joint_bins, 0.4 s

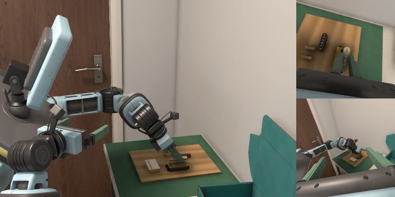R joints 87 42 1 140 -83 68 14, 386 -140 1132, 38 92 -7, 93 -38 3, 110. L joints 123 36 -81 102 -127 92 79, 644 196 868, 57 17 -81, 29 -96 0, 17. Torso joints 266. Camera 599 -1050 1552, -5 94 -35, 100 6 1

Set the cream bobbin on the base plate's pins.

128 128 128 128 128 128 128 255 122 132 126 135 116 121 137 25 128
